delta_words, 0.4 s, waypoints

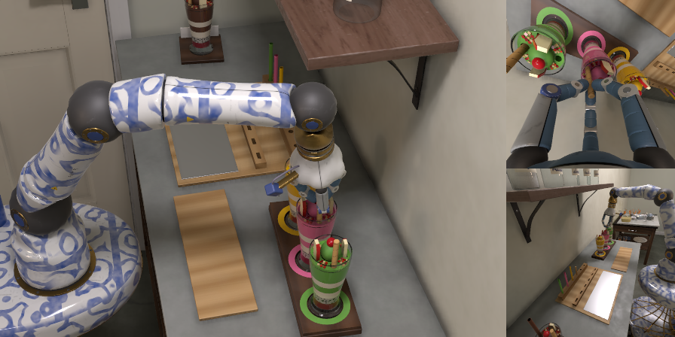R 120 1000 1038, 12 97 22, -11 -21 97, 6, tips 0 -12 145, 10 5 145, -9 5 145. Base. Camera 2053, 0 67 74, 100 0 0

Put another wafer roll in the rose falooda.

R right 2 down 9 away 3 tipnear 2 tipleft 2 close 6t500505498i495496497m505497497 B500500500
